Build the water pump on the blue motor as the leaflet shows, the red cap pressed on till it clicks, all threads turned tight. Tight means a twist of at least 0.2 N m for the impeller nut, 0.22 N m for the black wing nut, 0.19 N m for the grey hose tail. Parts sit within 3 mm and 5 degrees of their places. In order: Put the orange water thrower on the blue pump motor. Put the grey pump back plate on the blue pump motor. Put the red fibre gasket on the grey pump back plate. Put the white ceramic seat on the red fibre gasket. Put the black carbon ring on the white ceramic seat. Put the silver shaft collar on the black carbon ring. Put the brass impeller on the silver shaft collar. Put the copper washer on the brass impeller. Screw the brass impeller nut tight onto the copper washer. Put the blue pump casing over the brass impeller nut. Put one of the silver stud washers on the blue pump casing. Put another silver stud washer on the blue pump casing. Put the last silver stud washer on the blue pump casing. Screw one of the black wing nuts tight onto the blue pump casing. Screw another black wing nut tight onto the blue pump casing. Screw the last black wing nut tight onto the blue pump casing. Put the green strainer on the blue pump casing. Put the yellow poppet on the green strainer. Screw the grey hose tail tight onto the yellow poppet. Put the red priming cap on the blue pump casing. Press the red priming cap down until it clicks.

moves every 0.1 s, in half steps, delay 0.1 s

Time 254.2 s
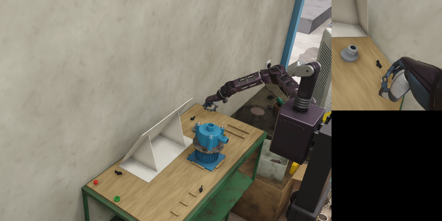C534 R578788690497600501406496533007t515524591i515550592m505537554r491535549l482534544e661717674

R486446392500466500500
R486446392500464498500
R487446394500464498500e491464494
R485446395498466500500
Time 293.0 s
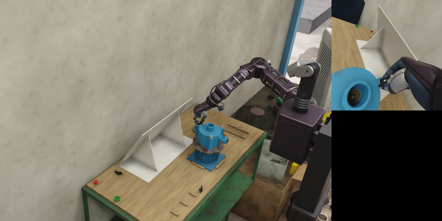C534 R554759616500600500401500511003t508528604i515549605m506538553r492536547l481535543e628701659

R502498498500568500500t513529487e464474463
R502498498500560500500e467458457
R502498498500544500500e475458461
R502498498500530498500t515529487i503475487e484468468
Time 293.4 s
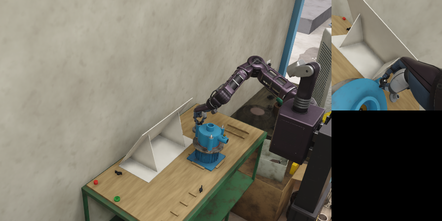C534 R554759616499600500414499550003t507528604i515549606m506538553r492536547l481535543e622697652

R502498500500524498500e487474473
R502498500500522498500t517529487e487476473
R504498501500524498500e487476473
R504498499500524498500t518530486e487478471
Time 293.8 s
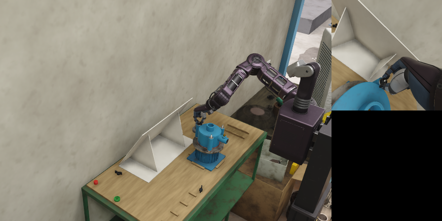C534 R554759616499600500423500563003t506528604i515549605m506538553r492536547l481535543e619691647

R502500498500494500500e503506507
hold
hold
hold
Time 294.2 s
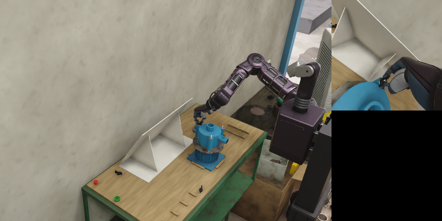C534 R554759617499600499422499562003t508528604i515549605m506538553r492536547l481535543e619691647

hold
R500498498t511519494i501484494
R500496498t502503499i500497499
Rt500498500i500502500
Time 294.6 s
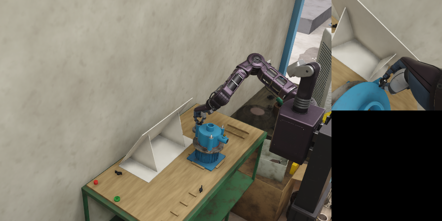C534 R554759616499600499422500562003t507528604i514549606m506538553r492536547l481535543e619691647

R502490498t501497500i500504500
R505474497t503493500i500508500m500500501r500499501l500499501
R511456496t504499500i499502500m500499504r500498502
R538446491t505492500i499509500m500499505r500499503l501498504e534442494
